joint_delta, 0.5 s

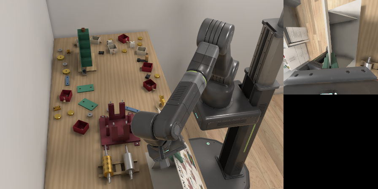R joints -50 48 51 23 101 -40, 397 449 267, -50 -1 -87, 87 0 -50, 3. Torso joints 487. Base. Camera 641 1011 1097, -15 -73 -67, -98 18 2

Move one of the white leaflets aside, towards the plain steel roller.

R488546478505473501497 B500500500
